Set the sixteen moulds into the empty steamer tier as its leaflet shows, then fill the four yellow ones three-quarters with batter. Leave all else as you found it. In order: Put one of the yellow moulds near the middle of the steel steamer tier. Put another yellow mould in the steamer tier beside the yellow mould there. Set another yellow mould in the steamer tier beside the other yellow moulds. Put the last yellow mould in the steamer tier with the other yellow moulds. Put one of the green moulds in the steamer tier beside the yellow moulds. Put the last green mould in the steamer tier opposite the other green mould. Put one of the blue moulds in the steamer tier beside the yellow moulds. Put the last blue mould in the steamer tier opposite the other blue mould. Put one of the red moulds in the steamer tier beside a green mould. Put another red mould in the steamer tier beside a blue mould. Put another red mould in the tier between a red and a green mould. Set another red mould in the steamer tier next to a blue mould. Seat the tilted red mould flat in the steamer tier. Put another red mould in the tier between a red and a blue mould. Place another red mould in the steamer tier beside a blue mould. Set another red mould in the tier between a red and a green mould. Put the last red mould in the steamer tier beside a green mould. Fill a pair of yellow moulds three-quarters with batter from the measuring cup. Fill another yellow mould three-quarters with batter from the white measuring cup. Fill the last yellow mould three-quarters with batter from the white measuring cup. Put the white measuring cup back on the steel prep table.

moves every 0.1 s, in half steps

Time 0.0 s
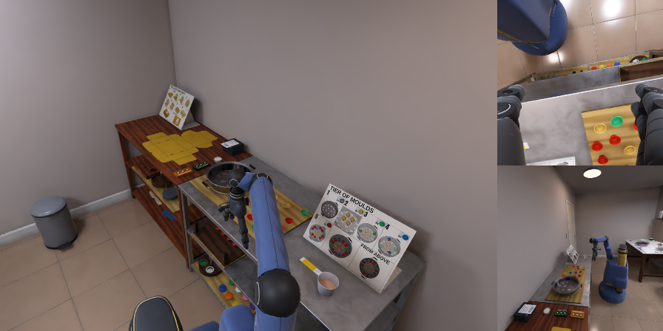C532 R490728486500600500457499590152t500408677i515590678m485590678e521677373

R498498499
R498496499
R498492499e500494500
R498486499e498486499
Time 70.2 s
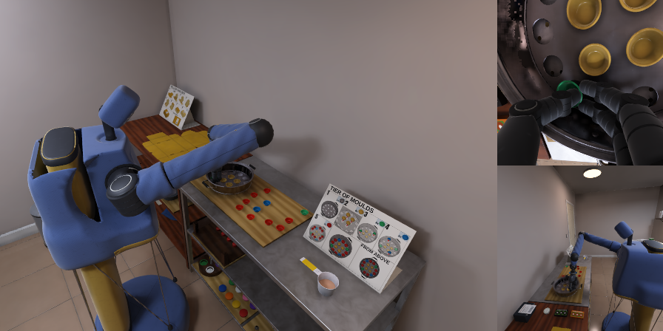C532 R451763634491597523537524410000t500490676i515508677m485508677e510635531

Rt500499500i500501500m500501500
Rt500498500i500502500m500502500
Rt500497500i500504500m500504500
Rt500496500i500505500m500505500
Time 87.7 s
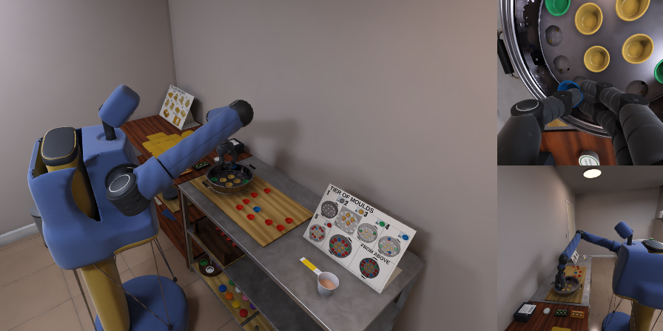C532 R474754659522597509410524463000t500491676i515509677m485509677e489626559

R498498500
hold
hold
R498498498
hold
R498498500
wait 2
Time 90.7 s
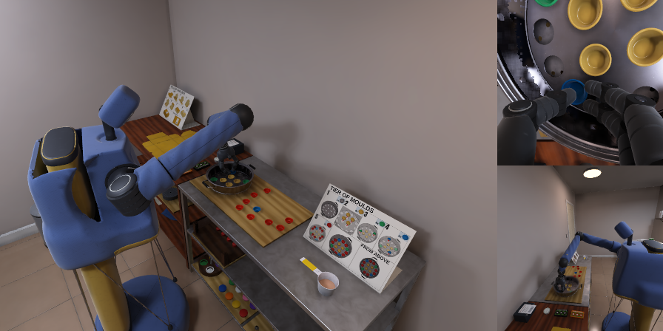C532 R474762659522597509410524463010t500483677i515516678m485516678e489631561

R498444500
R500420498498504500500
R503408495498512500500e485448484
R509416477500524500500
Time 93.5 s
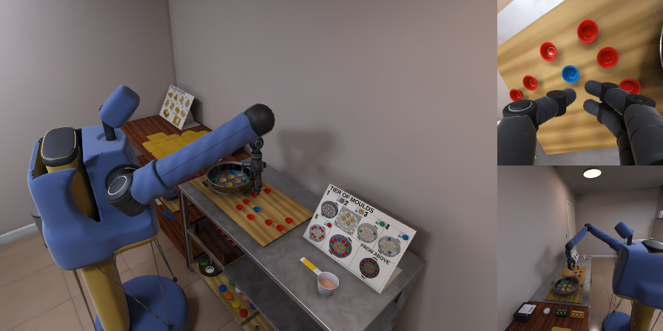C532 R515745579504597476482524595011t500483677i515516678m485516678e507609504

R526540449498534500500e527536461
R518542465500526500500e526540475
R508540481500518500500
R501522494500510498500
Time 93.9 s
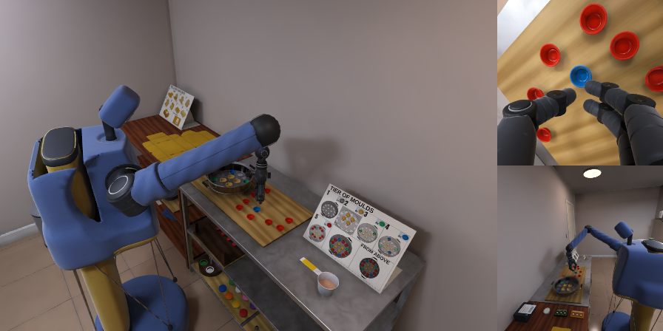C532 R519754572500597476499524597011t500483677i515516678m485516678e512617498

R498506502
hold
hold
hold
hold
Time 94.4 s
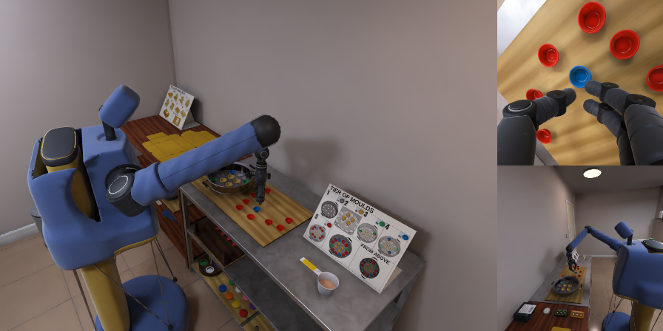C532 R519755572500597476500524597011t500483677i515516678m485516678e513617498

R498496502
hold
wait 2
R485512503
R475528502
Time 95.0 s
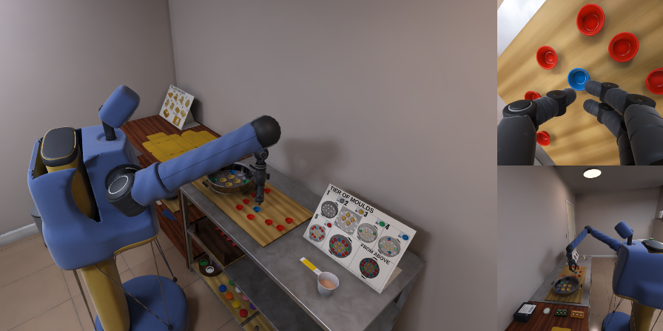C532 R517757573500597476500524597011t500483677i515516678m485516678e513618498

R477540503
R485542503
R489536502e509528516
R493526503e505518513
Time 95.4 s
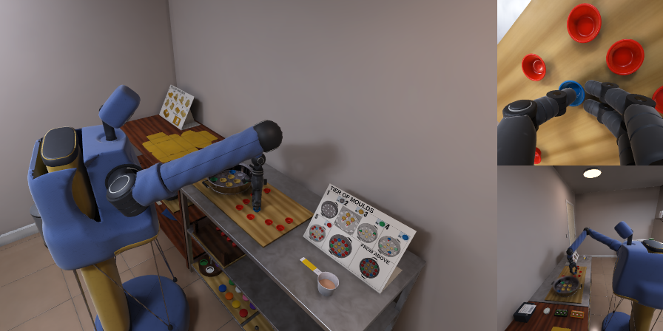C532 R515765573500597476500524597011t500483677i515516678m485516678e515624501

R496512501500500500500
R498502500
Rm500501501
Ri500502501
Rt500504500i500498501m500498501
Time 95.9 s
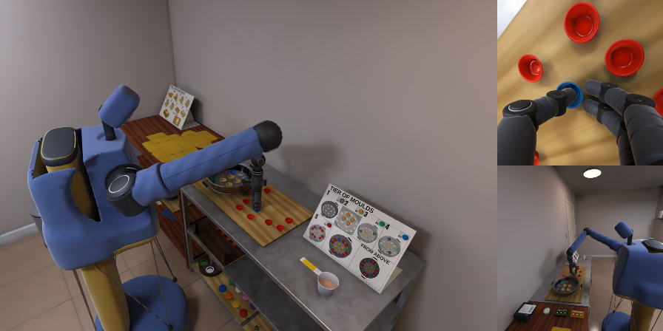C532 R515766573500597476500524597010t500483677i515515677m485515677e515624502

Rt500505500i500497501m500497501
Rt500505500i500497501m500496501
Rt500505500i500496500m500496500
R498496500t500505500i500496500m500496500
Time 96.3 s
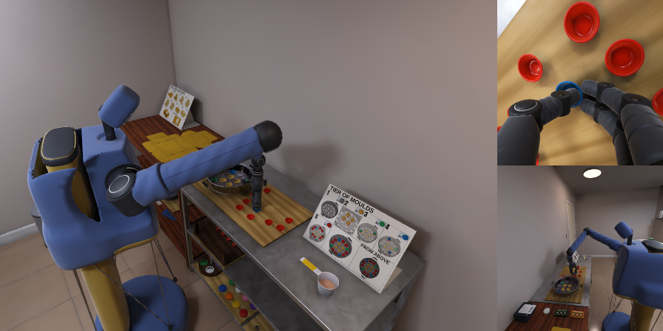C532 R515766573500597476500524597000t500489677i515510678m485510678e515625502

R498474500t500501500i500501500m500500501
R496446501t500503498i500498499m500498499
R491422504500492500500t500504497i500497498m500496498e479452491
R485410511500484500500t500504498i500497499m500497498e472442498
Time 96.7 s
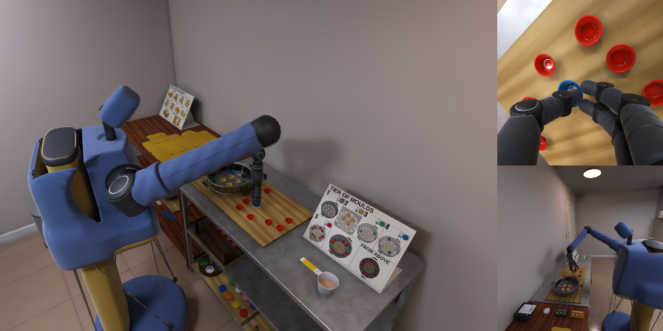C532 R514754574501597476496524597000t500491676i515509677m485509678e513618500

R467416527500474500500t500504499i500497499m500497499e468444515
R449432542498468500500e465452535
R439454550498464500500e468464550
R437470553498464502500e472474551
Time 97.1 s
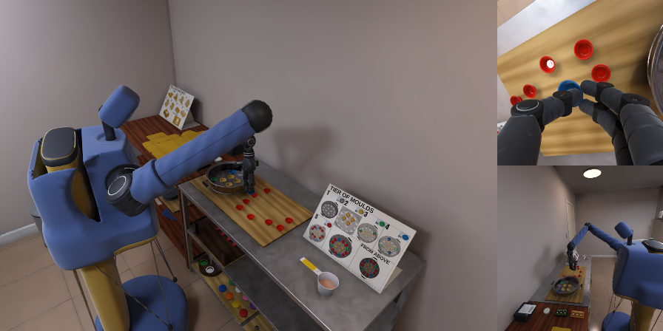C532 R504741583507597477472524593000t500491676i515509677m485509678e505607506

R437480553500464502500e472480553
R437486551500464500500e472484553
R435490553500464500500e473488553
R435492553500466500500e473490553
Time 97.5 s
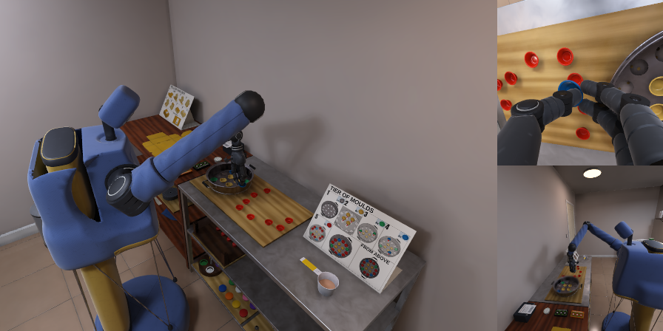C532 R490739594513597479448525582000t500491676i515509677m485509678e498602518

R432494554500464500500e471490555
R430494556500464500500e469492556
R429504558500466500500e470498561
R431520558502468502500e473508564
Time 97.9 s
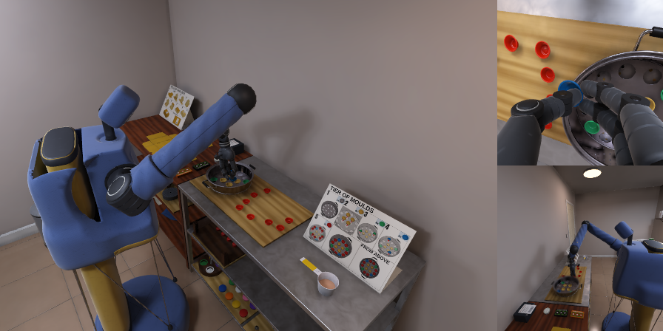C532 R476739607519597483429525565000t500491676i515509677m485509678e490600531

R449546542502476502500
R470564524502486500500
R488562508
R496546501
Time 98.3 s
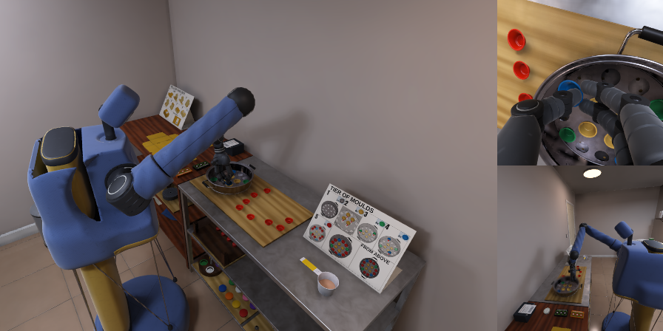C532 R471752612519597485423524559000t500491676i515509677m485509678e490607542

R496524499
R496506501500500500500
hold
hold
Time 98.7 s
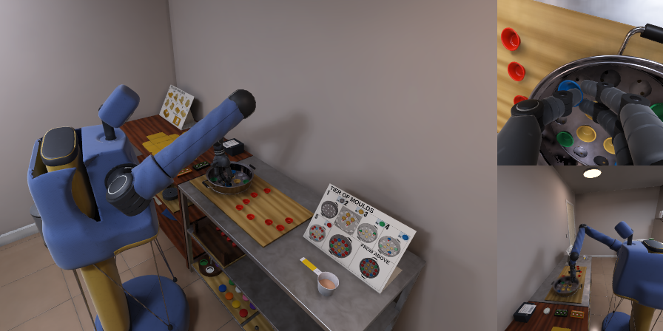C532 R470754612519597485423524559000t500491676i515509677m485509678e491609543

R496512501
R496524501
R495530503e503522515
R495528503e501518515
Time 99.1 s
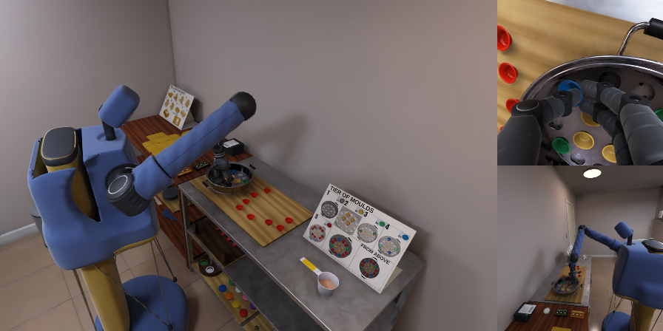C532 R470760612519597485423524559000t500491676i515509677m485509678e491612545

R496522501
R498516500
R498508500
hold
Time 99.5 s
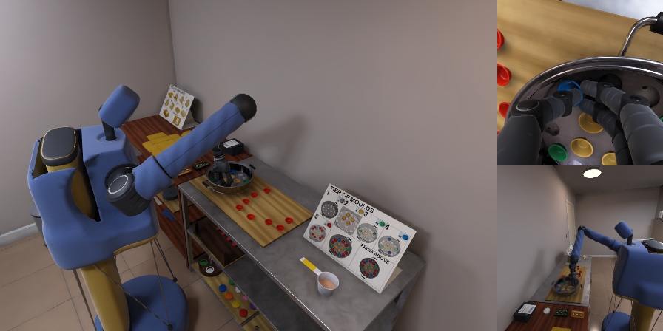C532 R470763612519597485423524559000t500491676i515509677m485509678e492615547

hold
Rt500503498m500498499
Rt500501500i500499500m500499500
Rt500499500i500501500m500501500
Rt500498500i500502500m500502500
Rt500497500i500504500m500504500
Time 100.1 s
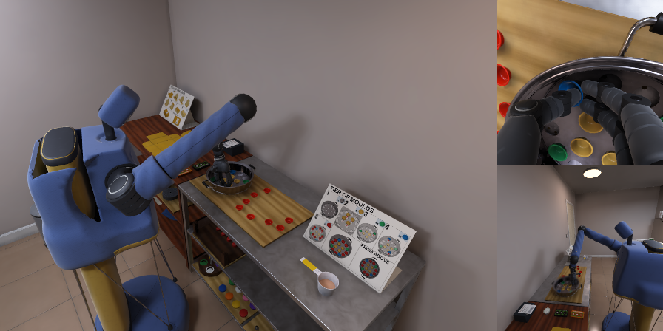C532 R470763612519597485423524559000t500489676i515511678m485511678e492615547

Rt500496500i500505500m500505500
Rt500494500
Rm500503500
hold
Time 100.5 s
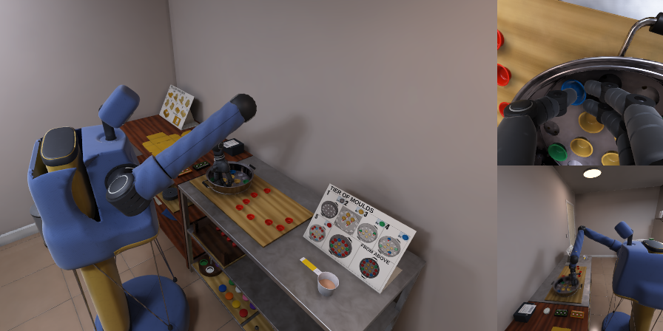C532 R470763612519597485423524559009t500484676i515515678m485515678e492615547

hold
R498494502
R498476502
R498452500
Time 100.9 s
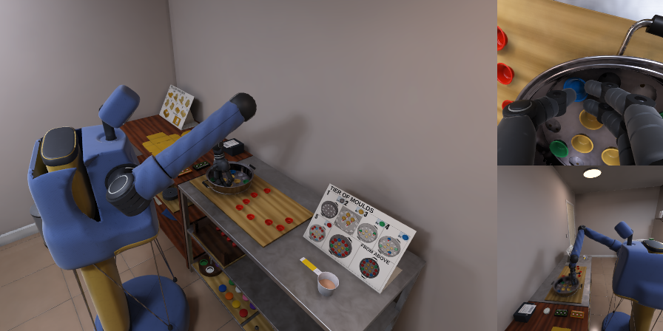C532 R470759612519597485423524559010t500483676i515515678m485516678e491613546

R498428500
R501412496e483444465
R511414480e488442452
R521422460e501448434
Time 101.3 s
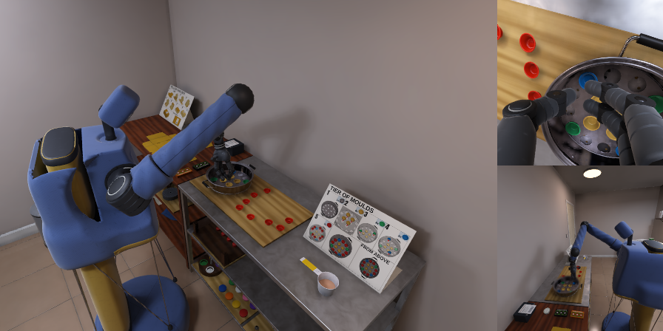C532 R472742609519597486423524559010t500483676i515515678m485516678e489602537

R535450436e517468424
R547476420e529484416
R550492415e534494415
R548500415e531498417
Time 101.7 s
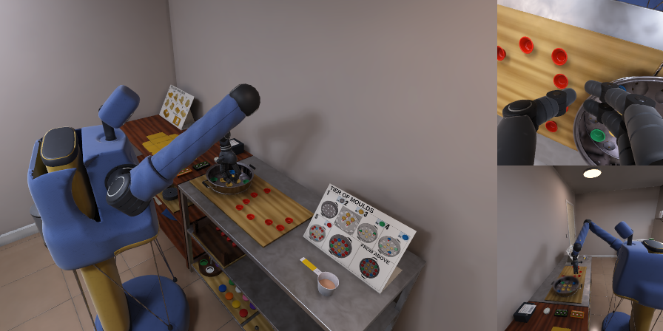C532 R482737592519597486423524559010t500483676i515515678m485516678e494596519

R543514420e533508428
R539530427e534520440
R528552449e534534469
R517566471e531544497
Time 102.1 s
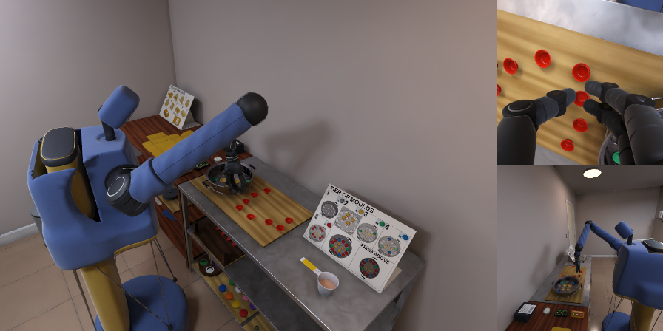C532 R490746578519597486423524559010t500483676i515515678m485516678e501600506

R505558489e524542512
R498542498e517532514
R496522499
hold
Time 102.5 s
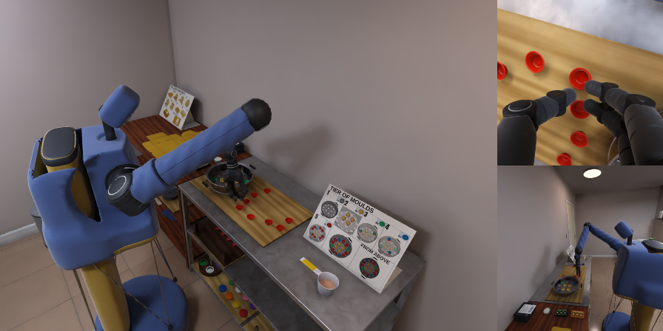C532 R490754577519597485423524559010t500483676i515515678m485516678e504606508

hold
hold
R491514494
R482530488
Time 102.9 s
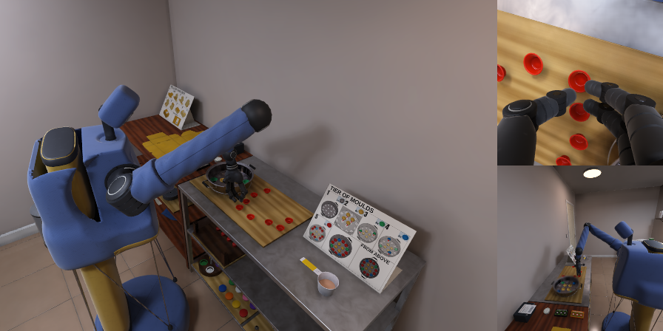C532 R489757575519597485423524559010t500483676i515515678m485516678e505607509

R484540490
R489542495
R492536500e511528517
R495526503e505518513
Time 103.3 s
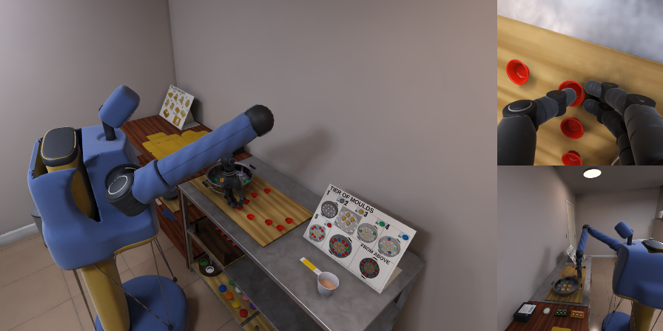C532 R487765575519597485423524559010t500483676i515515678m485516678e507613512

R498512502e505512503
R498502500
Ri500502501m500502501
hold
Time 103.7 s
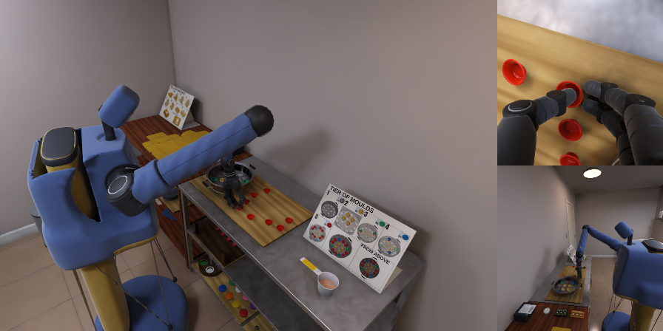C532 R487766575519597486423524559009t500483676i515515677m485514677e507614513

Rt500504500i500498501m500498501
Ri500497501m500497501
Rt500505500i500497501m500497501
Rt500505500i500496500m500496500
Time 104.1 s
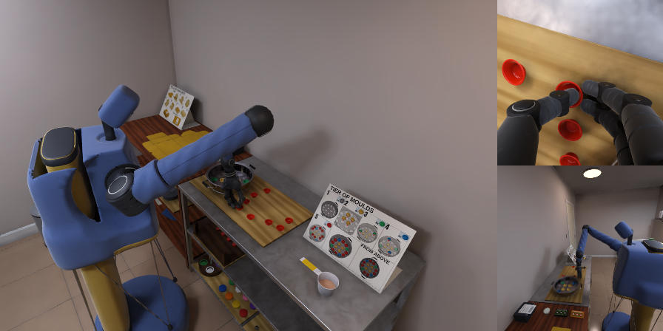C532 R487766575519597486423524559001t500488676i515511678m485511678e507614513

Rt500505500i500496500m500496500
R498500500i500496500
Rt500502499i500499500m500499500
Rt500504498i500499499m500499499
R498496500
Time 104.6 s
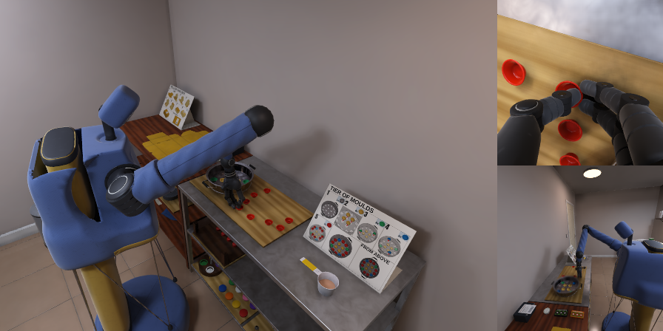C532 R487766575519597485423524559000t500490676i515509677m485509677e507614513

R498474500t500506498i500497499m500497499
R498446500t500505498m500496499
R498420502e481450467
R497408505e473442467
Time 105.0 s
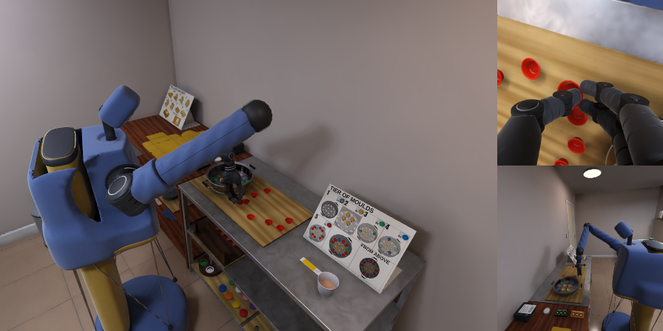C532 R487754575519597486423524559000t500491676i515509678m485509678e505607508

R499406520e470444477
R503410540e468452495
R505438567e472472531
R506466592e476492560
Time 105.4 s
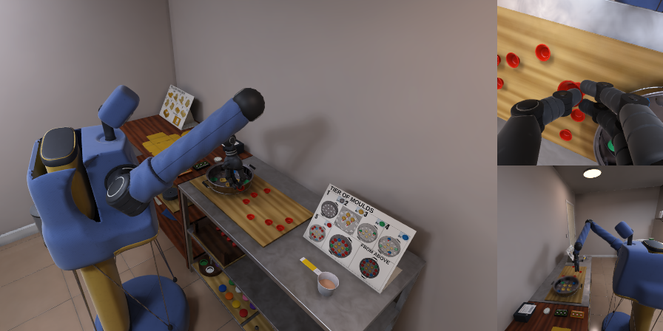C532 R488738586519597486423524559000t500491676i515509678m485509678e498596508

R507488602e480510578
R507496604e481518582
R507498602e479520581
R506498602e477520581
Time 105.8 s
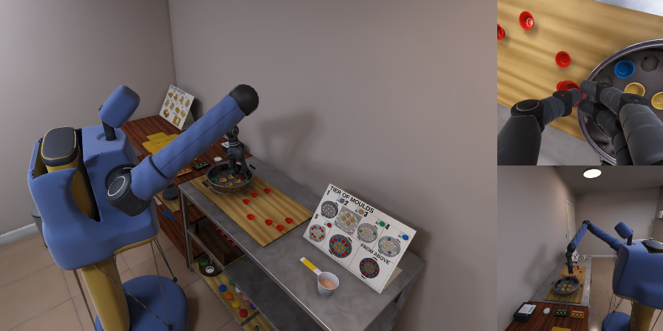C532 R491737608519597484423524559000t500491676i515509678m485509678e493599526

R505498604e475524583
R507498604e471526582
R507498604e467528581
R508502602e467530581
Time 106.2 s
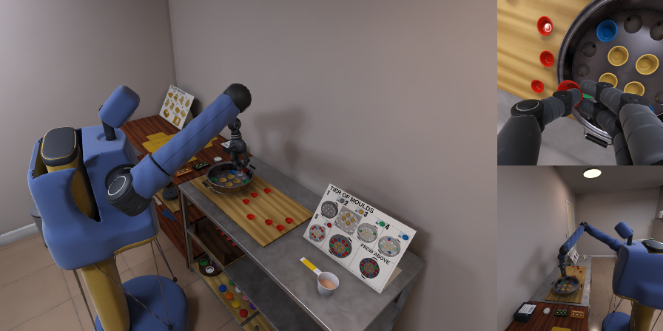C532 R493737631519597485423524559000t500491676i515509678m485509678e486603544

R508514600e467538583
R506528590
R504550564
R501566533
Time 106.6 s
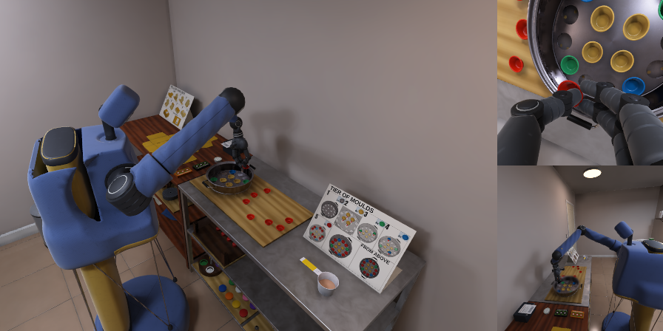C532 R495746648519597484423524559000t500491676i515509678m485509678e479613560

R500562510
R500544500
R498520498
hold
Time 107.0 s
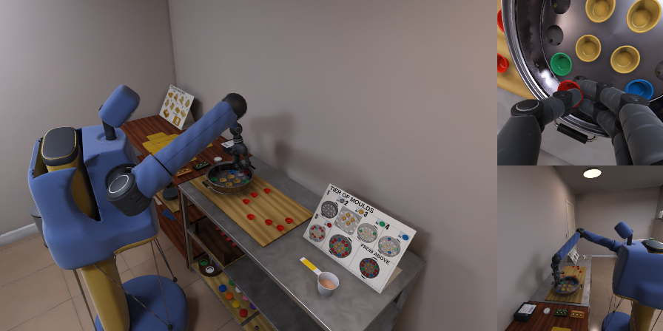C532 R495754648519597485423524559000t500491676i515509678m485509678e481620564

R498498500
hold
hold
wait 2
R497498497
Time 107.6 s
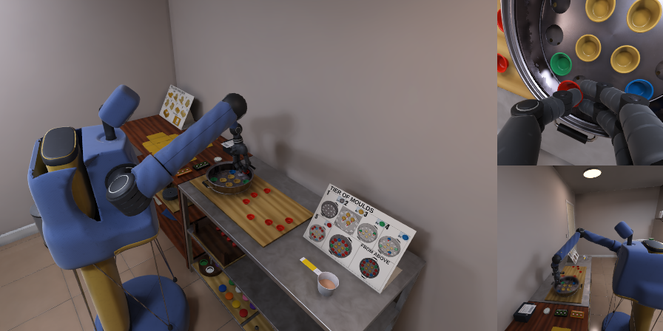C532 R495754648519597485423524559000t500491676i515509678m485509678e482620563

hold
hold
hold
R500512500e498510508
R500524502
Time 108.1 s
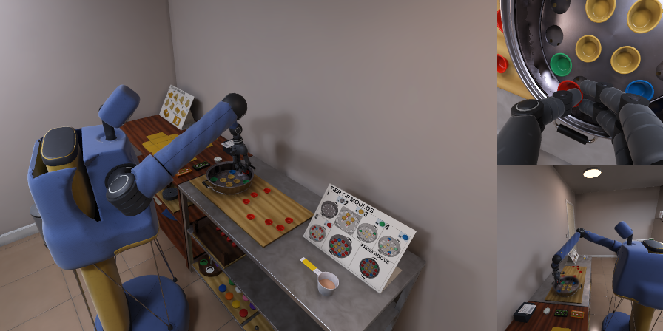C532 R495755648519597485423524559000t500491676i515509678m485509678e482620563

R500530502
R500528500
R498522500
R498516500
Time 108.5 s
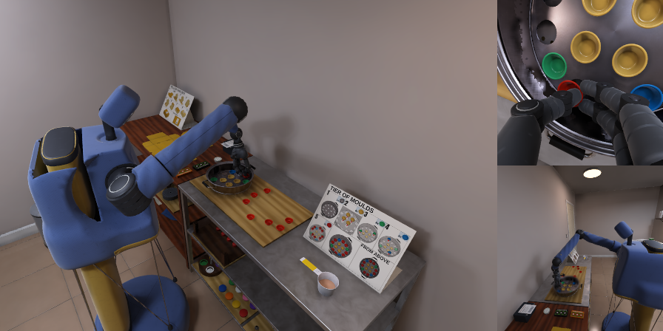C532 R495762648519597485423524559000t500491676i515509678m485509678e482624565

R498508500
hold
hold
Rt500503499m500497499
Rt500501500i500499500m500499500
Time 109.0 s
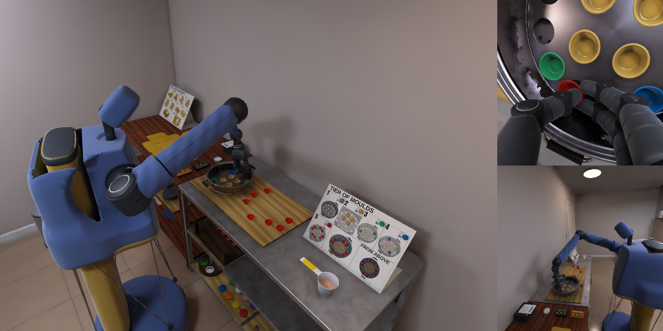C532 R495763648519597485423524559000t500491677i515509678m485509678e483625565

Rt500499500i500501500m500501500
Rt500498500i500502500m500502500
Rt500497500i500504500m500504500
Rt500496500i500505500m500505500
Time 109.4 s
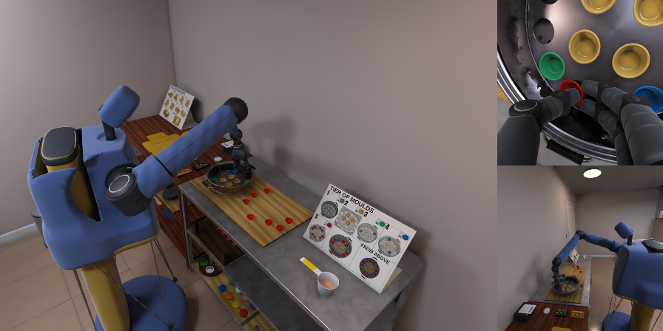C532 R495763648519597485423524559001t500488677i515512678m485511678e483625565

Rt500494500m500505500
Ri500503500
hold
hold
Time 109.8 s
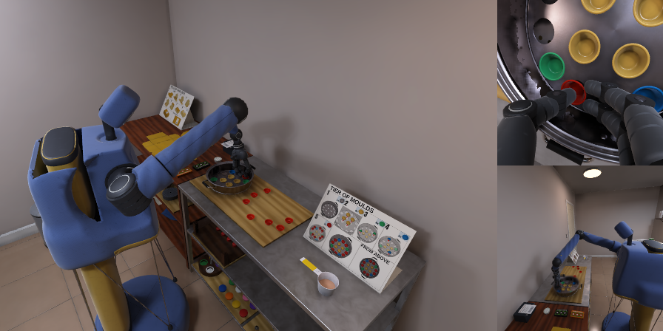C532 R495763648519597485423524559010t500483677i515515678m485515678e483625565

R498494500
R498474500
R498450500
R498428500500504500500e486460489
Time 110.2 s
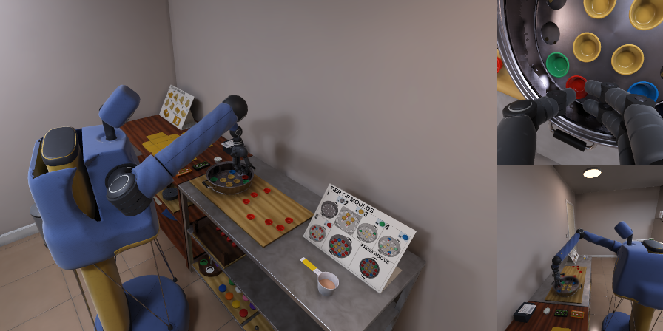C532 R495756648519597485423524559011t500483677i515515678m485516678e482622564

R503416497500508500500e482454488
R510418490500520500500
R520428482500530500500
R533450473498534500500
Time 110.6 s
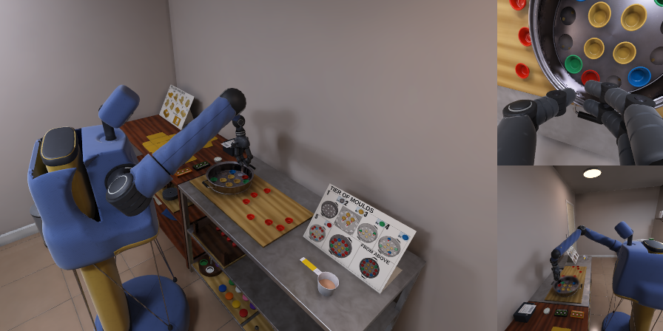C532 R499740645517597483434524571011t500483677i515515678m485516678e481613559

R541470464498536500500
R544486461500536500500e519502480
R544494459500536500500e508490483
R542496460498534500500e509498486
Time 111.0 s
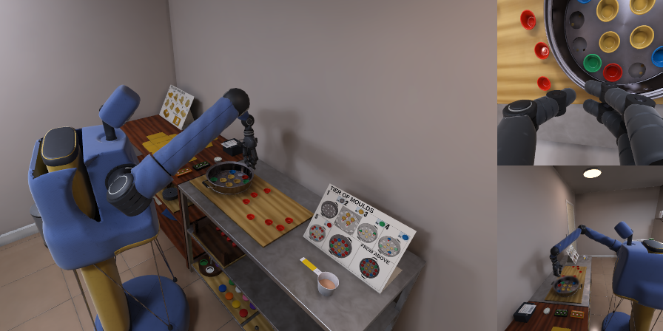C532 R508737636511597479456524586011t500483677i515515678m485516678e484611554

R541496462498534500500e522512484
R543498465500536500500e529520480
R543498463500536500500e527518480
R541500462500534500500e514504485
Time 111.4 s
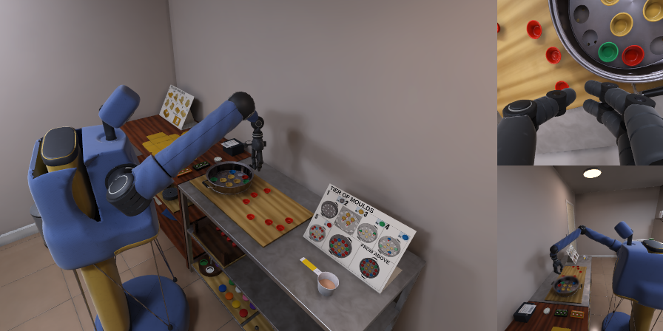C532 R518737628505597477480524595011t500483677i515515678m485516678e489613548

R541496462500534500500e509498486
R541496462498534498500
R544502461498534500500
R546518461500536500500
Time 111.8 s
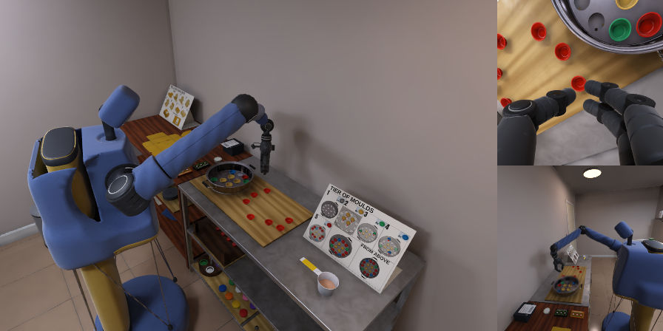C532 R528738619498597476505524597011t500483677i515515678m485516678e493614543

R541532462500534500500
R529550472500528500500
R518560484500522498500e529552498
R506558491498512498500e517544506
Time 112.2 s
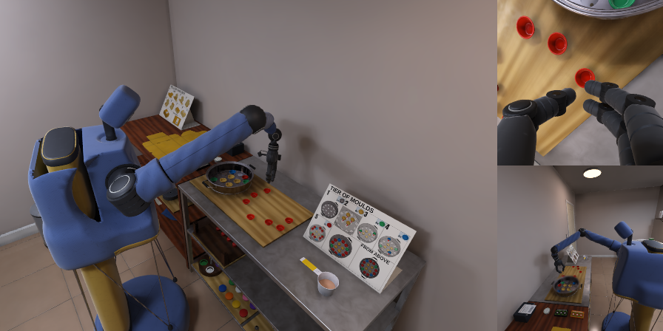C532 R534750614494597477524524594011t500482677i515515678m485516678e501623538

R498542498e510534509
R496522501e506524508
Re503512505
hold
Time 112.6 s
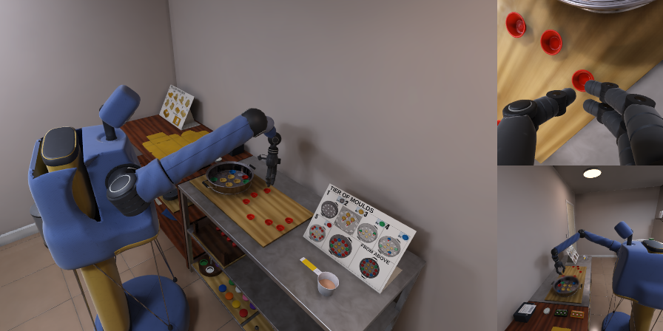C532 R534754614494597476525524594011t500482677i515515678m485516678e503627538

hold
hold
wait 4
R492514508
R488532516
